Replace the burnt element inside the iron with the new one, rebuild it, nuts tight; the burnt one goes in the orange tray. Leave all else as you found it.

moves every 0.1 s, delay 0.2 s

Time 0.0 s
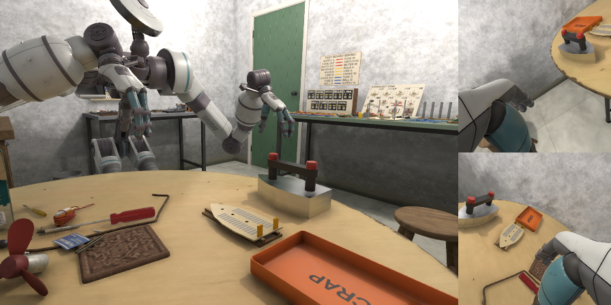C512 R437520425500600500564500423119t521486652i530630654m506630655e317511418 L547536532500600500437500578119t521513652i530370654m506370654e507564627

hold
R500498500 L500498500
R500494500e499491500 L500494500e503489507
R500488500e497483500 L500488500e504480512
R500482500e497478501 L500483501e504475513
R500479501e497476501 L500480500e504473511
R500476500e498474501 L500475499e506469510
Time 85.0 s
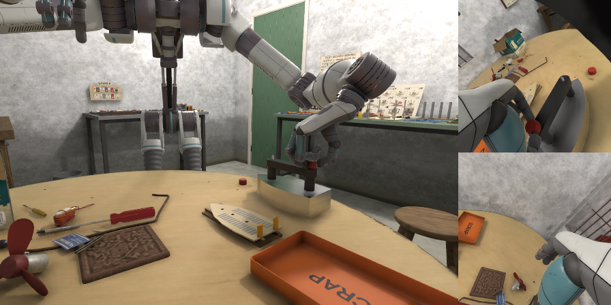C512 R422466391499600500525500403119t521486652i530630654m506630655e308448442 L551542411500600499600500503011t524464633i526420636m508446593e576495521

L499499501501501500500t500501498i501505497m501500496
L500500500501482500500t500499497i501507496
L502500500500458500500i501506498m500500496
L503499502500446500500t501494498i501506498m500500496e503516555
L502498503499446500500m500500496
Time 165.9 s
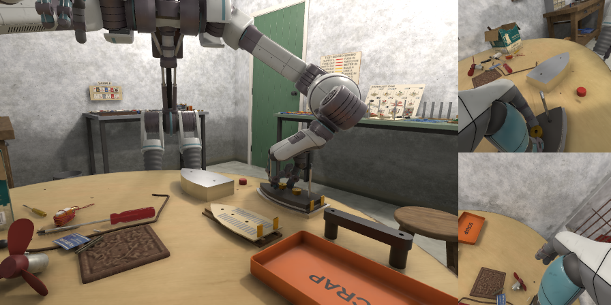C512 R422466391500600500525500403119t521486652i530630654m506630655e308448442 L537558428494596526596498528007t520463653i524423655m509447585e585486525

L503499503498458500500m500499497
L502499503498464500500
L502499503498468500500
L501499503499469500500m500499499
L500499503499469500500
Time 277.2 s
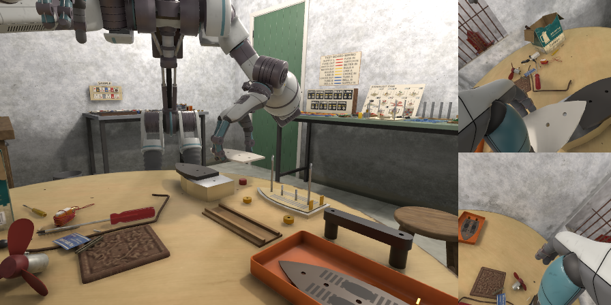C512 R422466391500600500525500403119t521486652i530630654m506630655e308447442 L506537434500600500577500564090t521498653i530388655m506387654e562515550

L536497471
L533497474499500500500
L525497480
L517497487
L508499494
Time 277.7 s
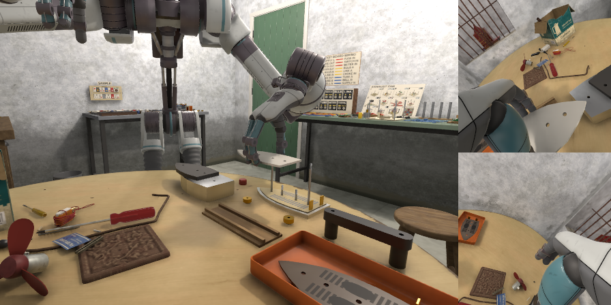C512 R422466391500600500525500403119t521486652i530630654m506630655e308447442 L526535418500600500577500563090t521498653i530388655m506387654e567509538

hold
hold
L500499500
Lt501487501
hold
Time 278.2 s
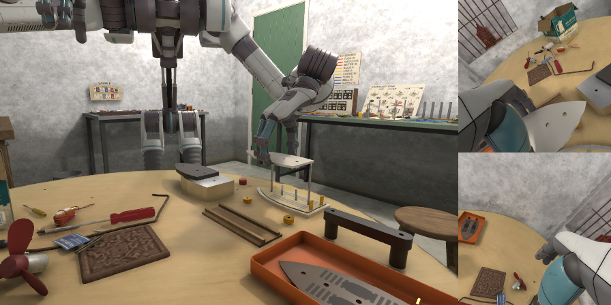C512 R422466391500600500525500403119t521486652i530630654m506630655e308447442 L530534414500600500577500563090t521498653i530388655m506387654e568508535

L501500501
L506500505
L513500511
L521500518
L525501521e509495523
L520503517
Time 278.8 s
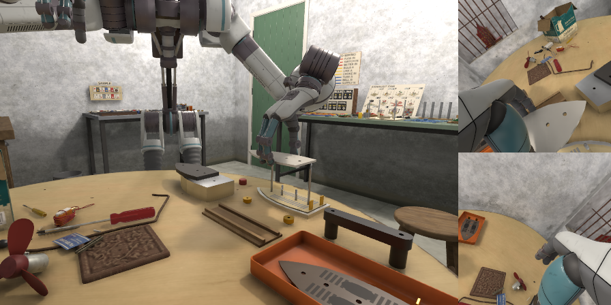C512 R421466391500600500525500403119t521486652i530630654m506630655e308447442 L533534416500600500577500563090t522498653i530388655m506387654e569507538

L512505511
L505504504
hold
hold
L500499500
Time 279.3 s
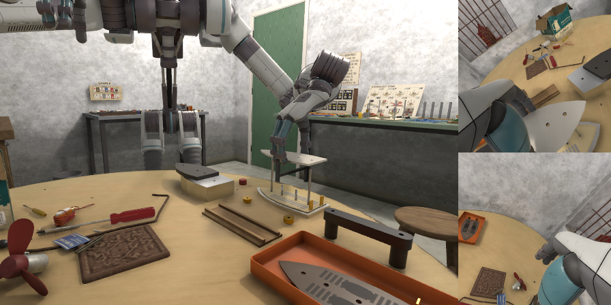C512 R422466391500600500525500403119t521486652i530630654m506630655e308447442 L542536424500600500577500563090t522498653i530388655m506387654e573505547

hold
L500502501500501500500
L500505501
L500506500
L500506500
L500506500
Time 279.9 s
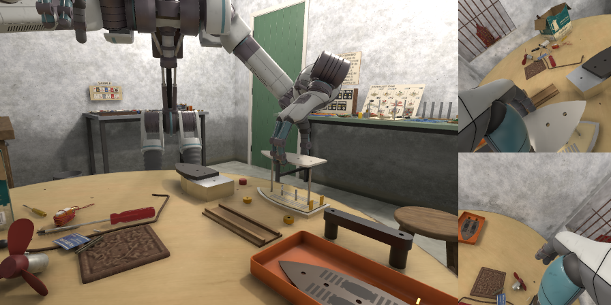C512 R422466391500600500525500403119t521486652i530630654m506630655e308447442 L542537424500600500578500563090t522498653i530388655m506387654e573506547

L500504500
hold
hold
L500507500
L500516500
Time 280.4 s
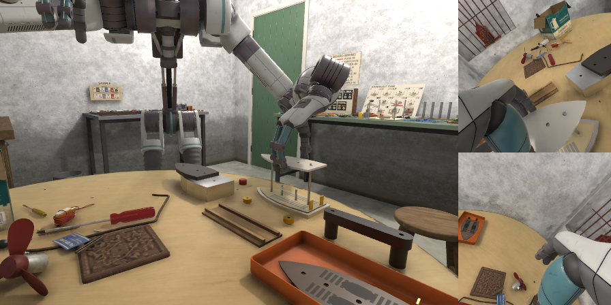C512 R422466391500600500525500403119t521486652i530630654m506630655e308447442 L542539424500600500578500563090t522498653i530388655m506387654e572506547

L500525501
L500529501
L500532501
L500530500
L500526500
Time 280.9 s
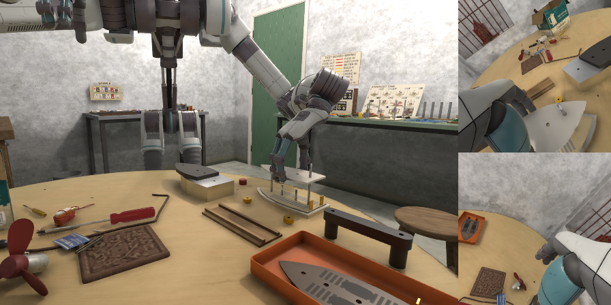C512 R422466391500600500525500403119t521486652i530630654m506630655e308447442 L542549424500600500578500563090t522498653i530388655m506387654e570508548

L500521500t500491501i499506501m501504500
L500516500t500497500i500502500m500501500
L500512501t500501500i500499500m500499500
L500506501
L500502500i500499500m500499500
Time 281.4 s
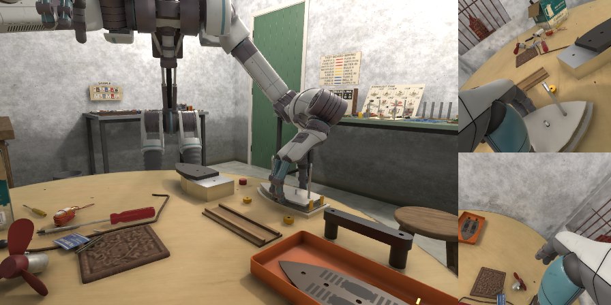C512 R422466391500600500525500403119t521486652i530630654m506630655e308447442 L542562424500600500578500563091t522498653i530388655m506387655e566511549

Lt500501500i500499500m500498500
Lt500503500i500497500m500496500
Lt500506500i500493500m500492500
Lt500504500i500494500
Lm500497500
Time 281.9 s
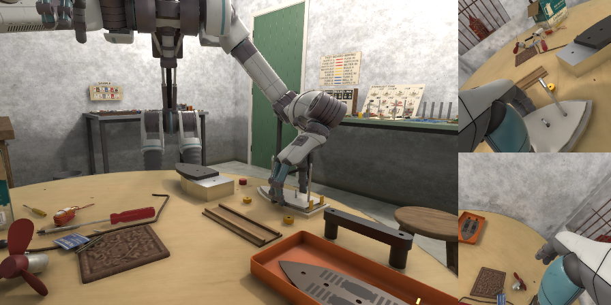C512 R422466391500600500525500403119t521486652i530630654m506630655e308447442 L542564424500600499578501563095t522501653i530385655m506385654e566512549

hold
L500494500t500502500i500498500m500499500
L500484500
L500471500t500501500i500499500e506495498
L500458500e509492496
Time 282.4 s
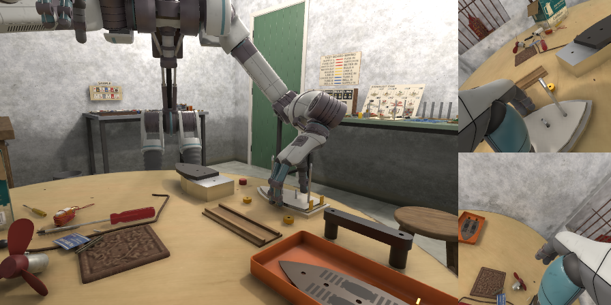C512 R422466391500600500525500403119t521486652i530630654m506630655e308447442 L542563424500600500578500563106t522505653i530379655m506379654e566512549

L499450500
L499446499
L489455505
L471473514
L458488522
